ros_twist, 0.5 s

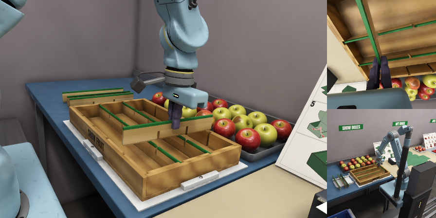R 450 46 101, -4 -1 -100, 1 100 -1, 4. Base. Camera 106 -357 299, 58 75 -30, 80 -59 8

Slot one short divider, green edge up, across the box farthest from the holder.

twist: {linear: {x: 0.001, y: -0.002, z: -0.025}, angular: {x: 0.00, y: 0.00, z: 0.00}}
gripper: {position: 0.000}
cmd_vel: {linear: {x: 0.000, y: 0.000}, angular: {z: 0.000}}
